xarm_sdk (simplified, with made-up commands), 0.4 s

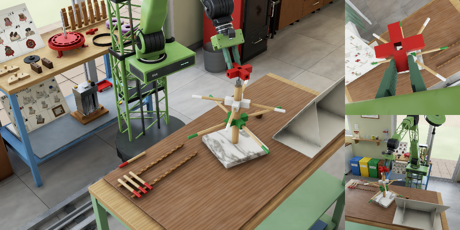R 889 -145 1193, 54 -9 -84, -17 -99 0, 23. Base. Camera 1888 -1117 1972, -67 46 -58, 58 81 -4
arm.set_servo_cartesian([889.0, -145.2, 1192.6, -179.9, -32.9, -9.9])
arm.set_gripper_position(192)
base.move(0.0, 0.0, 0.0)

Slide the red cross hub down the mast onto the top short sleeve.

arm.set_servo_cartesian([888.8, -145.4, 1188.4, -179.9, -32.9, -10.4])
arm.set_gripper_position(0)
base.move(0.0, -0.1, 0.0)
